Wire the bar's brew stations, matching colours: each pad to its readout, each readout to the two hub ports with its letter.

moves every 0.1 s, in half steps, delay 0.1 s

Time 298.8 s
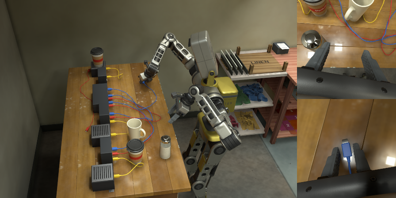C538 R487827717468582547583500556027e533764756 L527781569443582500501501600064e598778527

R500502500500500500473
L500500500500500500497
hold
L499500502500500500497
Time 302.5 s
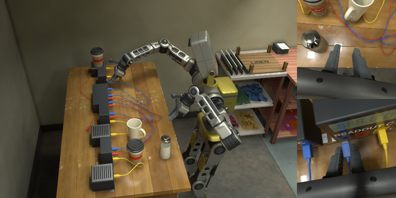C538 R431820705443582491484500599015e523773749 L526781569443582500501500600025e598778527

R478500498
R481500497501500503500
R485502497500500504500
hold
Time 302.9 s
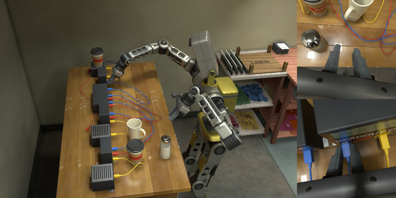C538 R429820705443582491484499599015e521774747 L527781569443582500501500600025e598778527

hold
R498502499500500500500
hold
hold
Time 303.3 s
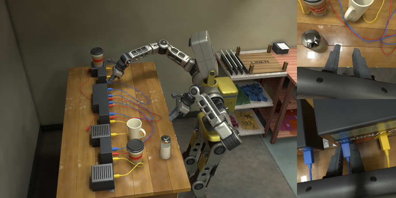C538 R429820705443582491484500599015e521774748 L527781569443582500501500600025e598778527

L500500500
R500500500
hold
hold
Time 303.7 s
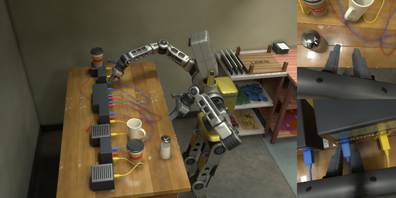C538 R429820705443582491484500599015e522774748 L527781569443582500501500600025e598779526

hold
R500500500500500500510
R500500500500500500509
hold
hold
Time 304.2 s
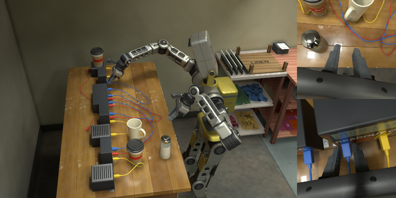C538 R429820705443582491484500599024e522774748 L527781569443582500501500600025e598778527

R500498500
R500492500
R504482500499500502500
R526468505
R550458508501500503500
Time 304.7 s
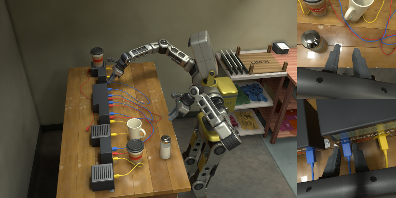C538 R433815706442581491484500599024e524772750 L526781569443582500501500600025e598778527

R575456513
R595456516
R606452516499500502500
R609446515e569498556
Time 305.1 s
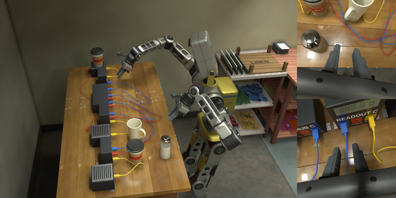C538 R451806708441580491484500599024e536770762 L527781569443582501501500600025e598778527

R606438516499500502500e563500545
R596432514e554502535
R572432510500500500500e538496519
R546436506
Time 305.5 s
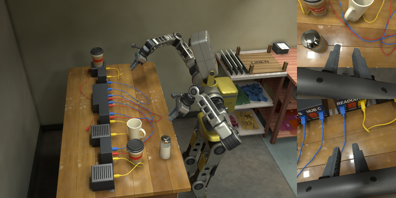C538 R472790711439579490484500599024e548770770 L527781569443582500501500600025e598779527

R521452501500500500500
R501472498
R496488500
hold
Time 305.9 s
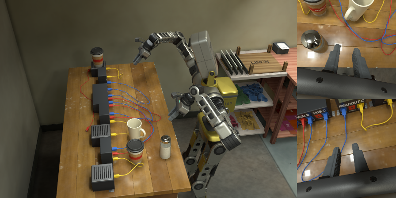C538 R473785711439579490484500599024e548768769 L527781569443582500501500600025e598779527

hold
B500500501
B500500506
B500500516
B500500527
